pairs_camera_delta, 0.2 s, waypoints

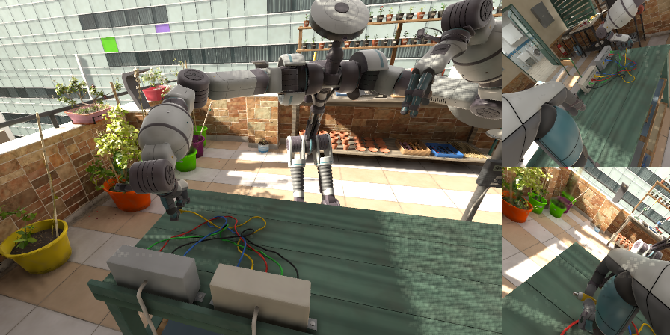R -240 156 771, 4 87 50, 10 -50 86, 0, tips 24 46 132, 27 70 135, 9 56 78. L 496 -188 682, 5 88 47, 76 -34 55, 119, tips 22 14 152, 30 -130 154, 6 -130 154. Base. Camera 568, -4 -88 -47

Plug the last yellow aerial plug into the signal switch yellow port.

R: position x=+21 y=-23 z=-25 rotation rx=+1.3 ry=-14.5 rz=-6.8 grip=+1 thumb thumb_x=+5 thumb_y=+22 thumb_z=-12 index index_x=+5 index_y=-22 index_z=-14 middle middle_x=+0 middle_y=+0 middle_z=+0 | L: position x=+0 y=+0 z=+0 | base forward=+0 left=+0 turn_left=+0.0
